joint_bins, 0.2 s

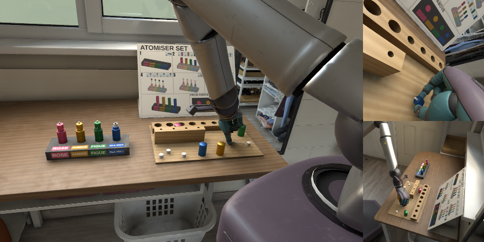R joints -21 65 -41 106 8 -1 30, 513 -186 26, -21 -24 -95, 80 -61 -2, 5, tips 16 32 124, 16 60 125, 6 43 71, -10 40 64, -21 39 57. Torso joints 677. Camera -31 339 479, 76 -45 -47, -48 -87 7

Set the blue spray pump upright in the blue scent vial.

139 105 140 134 120 129 121 0 128 128 128 128 128 128 128 128 126 128 128 126 129 128 127 128
